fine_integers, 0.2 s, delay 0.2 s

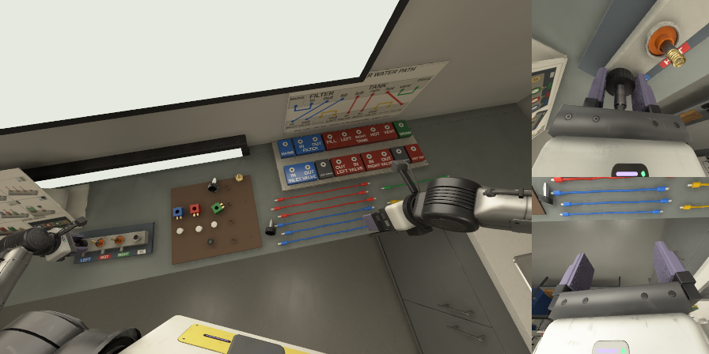R 370 -269 331, 7 5 -100, 52 -85 -1, 94. L 104 694 58, 1 -1 -100, -67 -75 0, 40. Base. Head 12 69. Camera 215 12 837, 36 8 -93, 21 -98 0
37026,-26855,33148,-29886,-8420,-1211,9400,10379,69378,5847,29330,-11192,145,3986,0,0,0,2114,11986

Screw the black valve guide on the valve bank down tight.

36989,-26868,33145,-29888,-8421,-1207,9400,10204,69412,5836,25781,-17953,67,3114,1,6,2,2112,11986
